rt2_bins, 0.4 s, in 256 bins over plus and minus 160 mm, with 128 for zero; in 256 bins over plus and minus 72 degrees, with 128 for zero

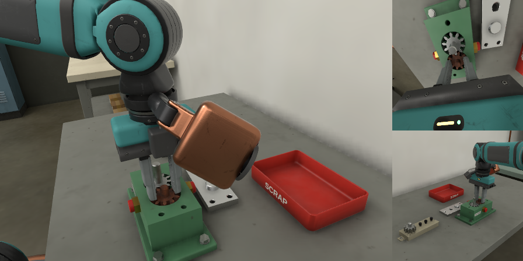R 404 -317 77, 0 0 -100, 98 -18 0, 28. Camera 279 -635 323, 47 78 -42, 84 -54 -7

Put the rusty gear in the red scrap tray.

0 128 128 130 128 128 128 255
